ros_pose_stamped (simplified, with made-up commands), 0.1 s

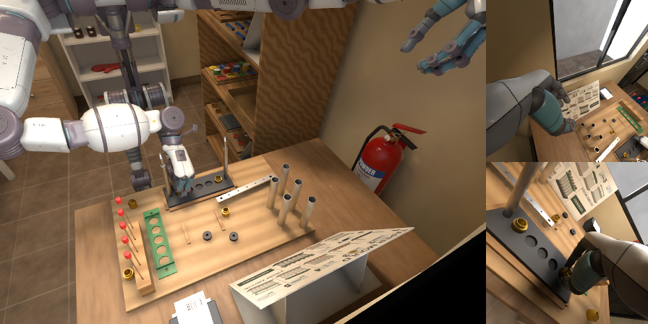R 513 45 57, 5 -31 -95, 99 13 1, 10, tips 22 37 153, 23 79 154, 9 55 79. L 808 541 596, -26 -47 -85, -96 20 18, 42, tips 22 -27 153, 30 -89 155, 6 -89 154. Base. Camera 1145 -17 807, -63 32 -71, 41 91 4
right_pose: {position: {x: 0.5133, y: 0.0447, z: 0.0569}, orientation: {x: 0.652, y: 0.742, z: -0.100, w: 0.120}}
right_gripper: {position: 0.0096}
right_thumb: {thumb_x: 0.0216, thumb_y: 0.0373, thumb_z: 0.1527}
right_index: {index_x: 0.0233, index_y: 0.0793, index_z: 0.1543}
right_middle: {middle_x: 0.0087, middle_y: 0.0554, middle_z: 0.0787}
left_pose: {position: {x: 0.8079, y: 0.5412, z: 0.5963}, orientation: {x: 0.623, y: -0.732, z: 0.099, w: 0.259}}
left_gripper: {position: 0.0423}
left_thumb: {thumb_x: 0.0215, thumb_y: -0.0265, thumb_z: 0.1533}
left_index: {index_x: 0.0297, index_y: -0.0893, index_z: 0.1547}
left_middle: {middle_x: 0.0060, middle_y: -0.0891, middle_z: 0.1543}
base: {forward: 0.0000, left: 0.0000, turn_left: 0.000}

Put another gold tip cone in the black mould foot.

right_pose: {position: {x: 0.5129, y: 0.0447, z: 0.0540}, orientation: {x: 0.651, y: 0.743, z: -0.102, w: 0.119}}
right_gripper: {position: 0.0000}
right_thumb: {thumb_x: 0.0216, thumb_y: 0.0473, thumb_z: 0.1507}
right_index: {index_x: 0.0253, index_y: 0.0693, index_z: 0.1523}
left_pose: {position: {x: 0.8087, y: 0.5415, z: 0.5964}, orientation: {x: 0.623, y: -0.732, z: 0.099, w: 0.259}}
left_thumb: {thumb_x: 0.0217, thumb_y: -0.0263, thumb_z: 0.1533}
left_index: {index_x: 0.0297, index_y: -0.0888, index_z: 0.1549}
left_middle: {middle_x: 0.0060, middle_y: -0.0898, middle_z: 0.1550}
